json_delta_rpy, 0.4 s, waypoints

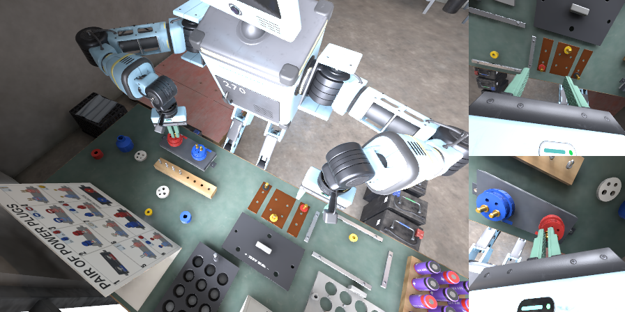R 344 -171 79, 0 0 -100, 61 -80 0, 6. L 377 360 174, -1 -1 -100, 1 -100 1, 68. Base. Camera 686 270 754, -47 -25 -85, -51 86 3

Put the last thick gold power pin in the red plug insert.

{"right": {"position": {"x": 0.0, "y": 0.0, "z": -1.7}, "grip": 0.19}, "left": {"position": {"x": -0.1, "y": 0.0, "z": 0.0}}, "base": {"forward": -0.2, "left": 0.0, "turn_left": 0.0}}
